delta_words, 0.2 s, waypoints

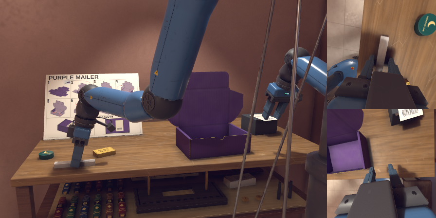R 394 238 1009, -16 91 37, 96 5 28, 39. L -290 362 886, -26 96 -5, -18 0 98, 42. Base. Camera 380, 0 21 98, 100 0 0

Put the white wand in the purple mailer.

R right 0 L tipaway 0 close 3 B500500500
